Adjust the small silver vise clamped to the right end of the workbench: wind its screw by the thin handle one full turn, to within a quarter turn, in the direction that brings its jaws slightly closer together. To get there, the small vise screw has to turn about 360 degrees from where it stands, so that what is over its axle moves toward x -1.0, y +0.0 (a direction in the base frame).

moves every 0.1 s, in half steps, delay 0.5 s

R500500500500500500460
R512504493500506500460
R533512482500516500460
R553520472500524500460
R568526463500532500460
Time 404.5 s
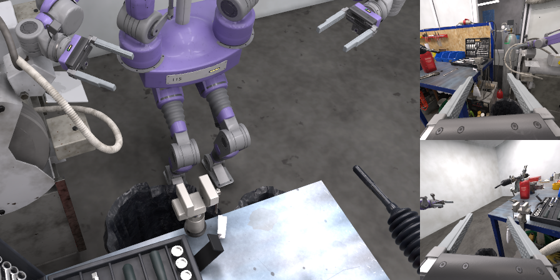C549 R453704473592507461460530413080e454674580 L582709514424507436435494576080e545676608

R578530455501536498463
R582532452503538499500
R580534451504538500500
R578534452507538499500
R573536453509538500500
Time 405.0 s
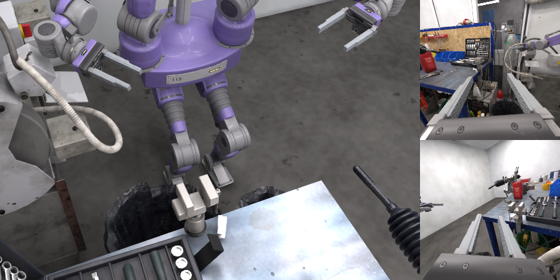C549 R462707468585507449449530419030e457673586 L582709514424507436435494576080e545676608

R569536453511538501500
R561536454511536501500
R555534457512536503500
R547532460514536504500
R541530464513534506500
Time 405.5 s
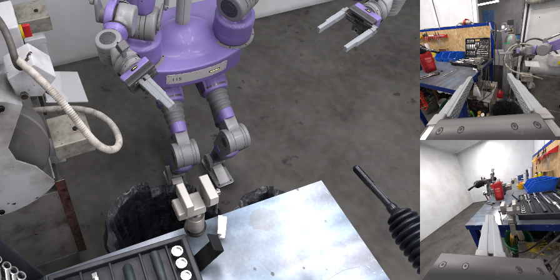C549 R486717454560510421423534446000e455672599 L582709514424507436435494576080e545676609

R536528466512534508500
R531526468512536508500
R525526470512534508500
R522526473512534508500
R516524475513534510500
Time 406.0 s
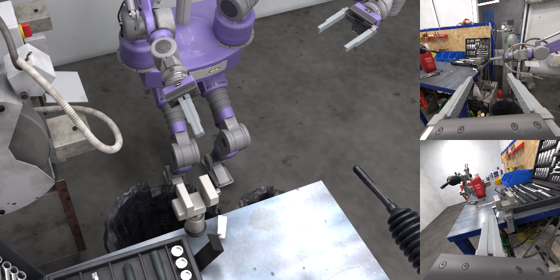C549 R500726442530520407409536479000e451672590 L582709514424507436435494576080e545676609

R514520475513534510500
R511520476510534511500
R509520480510534511500
R506518483510534511500
R506516483508534511500
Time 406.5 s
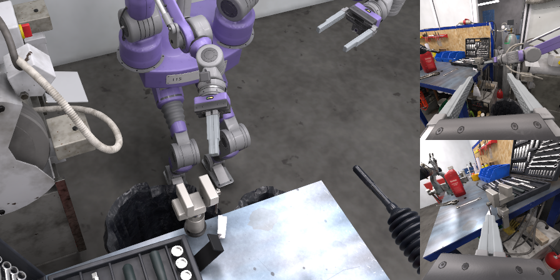C549 R507733434497532405405529513000e458675575 L582709514424507436435494576080e545676609

R503516484508534511500
R502514486509534513500
R501514485509534513500
R500514487508534511500
R500510491507530510500
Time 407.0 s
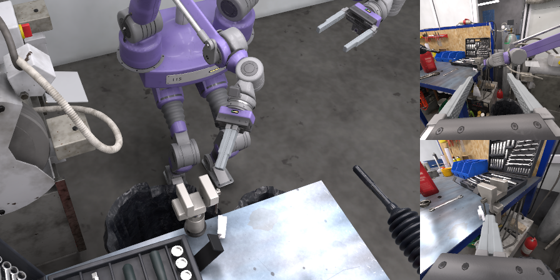C549 R510738429467539414411517542000e468682563 L582709514424507436435494576080e545676609

R498508495505524509500
R499504497502514505500
hold
hold
R496502498500500500500
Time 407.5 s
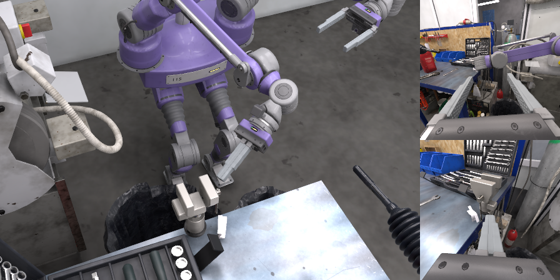C549 R510742425437540433428504570000e483697547 L582709514424507436435494576080e545676609

R487504490
R477508483
R471514477
R470516475
R472516474
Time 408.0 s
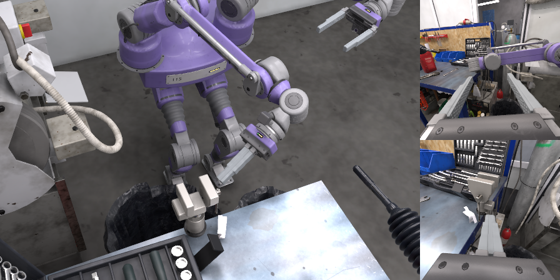C549 R510743425430539440435500576000e488705542 L582709514424507436435494576080e545676608

R481514475502498501500
R494512475503494499500
R507510475501492498500
R514508471501490498500
R513504468501488498500
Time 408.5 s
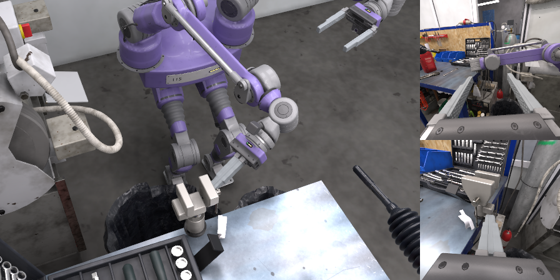C549 R502746418430539440435500576000e486706539 L582709514424507436435494576080e545676608

R513502467501486498500
R515498467500486500500
R518494466499486502500
R518488466496486503500
R517482464494486504500
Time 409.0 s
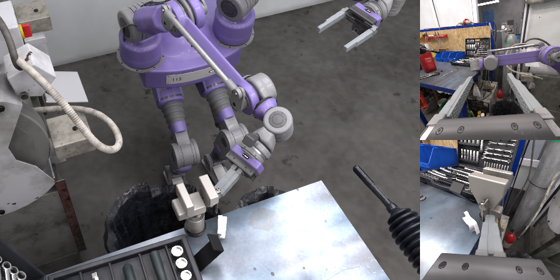C549 R503749411436541435429500570000e486710537 L582709514424507436435494576080e545676608

R517474464494486504500
R518466466493488506500
R518458471490488507500
R514452480488490507500
R510450489485494508500
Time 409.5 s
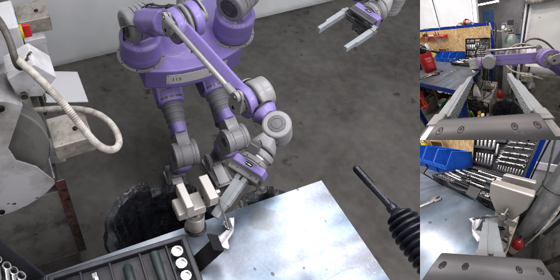C549 R508746401444538426420500561000e486714534 L582709514424507436435494576080e545676608

R505448498485500508500
R501450507488502507500
R496452518488506507500
R492456527488510507500
R488462534490514507500
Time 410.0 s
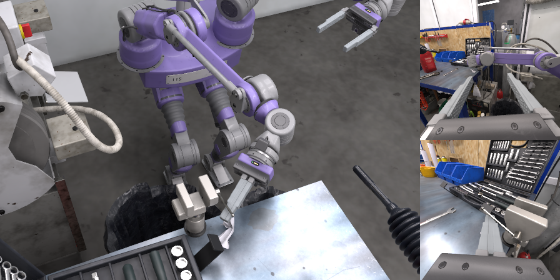C549 R512735395449527418415500553000e488717533 L582709514424507436435494576080e545676608

R484470539493516506500
R481478546495518506500
R479486550496520503500
R476496551497522501500
R474504550500522500500
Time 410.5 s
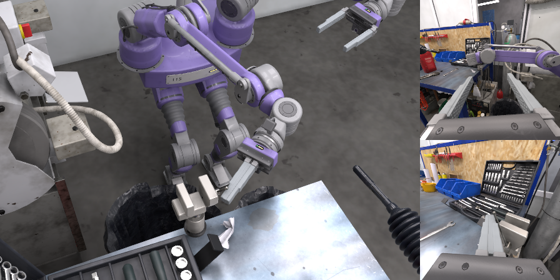C549 R511722400442515420419500559000e488713535 L582709514424507436435494576080e545676608

R475514548504520497500
R476522546505518494500
R479532541506516492500
R479538535509514491500
R484544525510512489500
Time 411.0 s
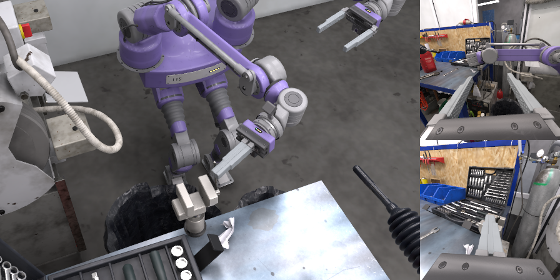C549 R505719414428511432432500573000e488708539 L582709514424507436435494576080e545676608

R485548517510508489500
R490552507508504488500
R495552497509500486500
R501550487510494487500
R506546478510490489500
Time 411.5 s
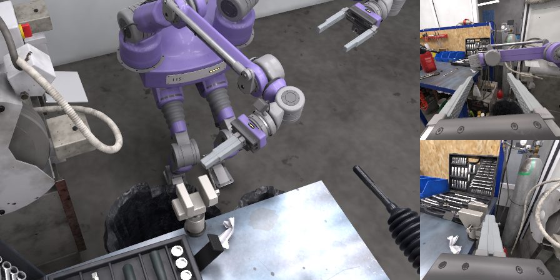C549 R499727424420519443442500581000e486705541 L582709514424507436435494576080e545676608

R510542469507488490500
R513536462506486492500
R514526460505486494500
R514516465504486495500
R512510475502490496500
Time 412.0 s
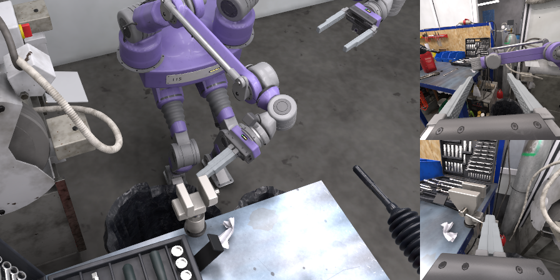C549 R498742422424534444440499580000e485704541 L582709514424507436435494576080e545676608

R509504486501494498500
R514496502
R519488520
R523480535500502500500
R526476543499506502500
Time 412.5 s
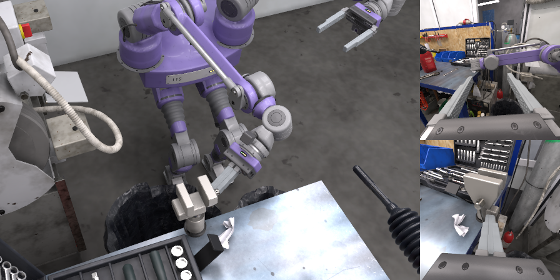C549 R502749413433540437431500573000e485708537 L582709514424507436435494576080e545676609

R519478544499508502500
R513482539497508501500
R505488522497506501500
hold
R500500500
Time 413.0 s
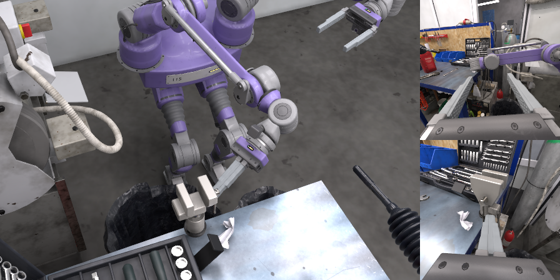C549 R507745419433540438432500573000e487706540 L582709514424507436435494576080e545676609

hold
R501498503500500500540
R508488515500500500540
R517476530500500500540
R523464544500500500540
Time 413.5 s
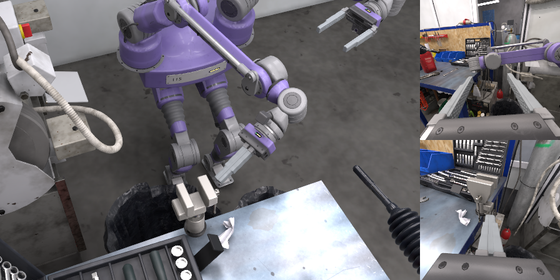C549 R509742424430539440435500576000e488705542 L582709514424507436435494576080e545676609

R529458551500500500540
R529458551500500500540
R526462548500500500529
R522468539
R516478527
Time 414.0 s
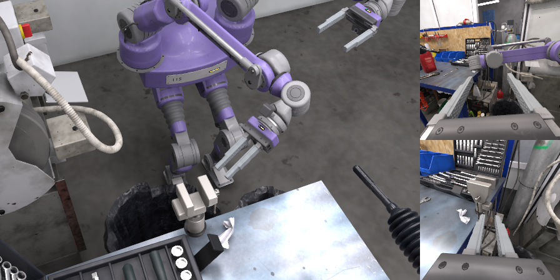C549 R512737431430539440435500576036e487701546 L582709514424507436435494576080e545676609

R507488512
R501496503
hold
hold
hold
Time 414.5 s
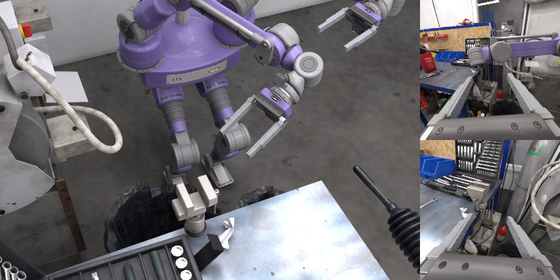C549 R519728442430539440435500576080e487696552 L582709514424507436435494576080e545676608

hold
hold
hold
hold
hold
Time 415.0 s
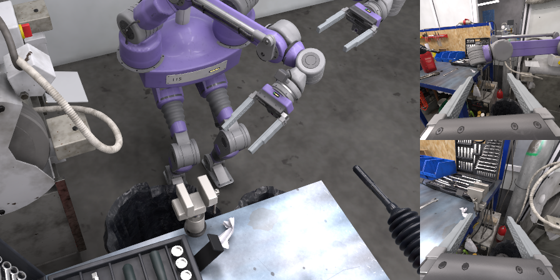C549 R519727443430539440435500576080e487696552 L582709514424507436435494576080e545676608

hold
hold
hold
hold
hold
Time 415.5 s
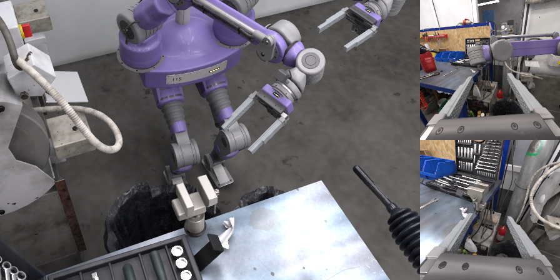C549 R519727443430539440435500576080e488696552 L582709514424507436435494576080e545676608

done
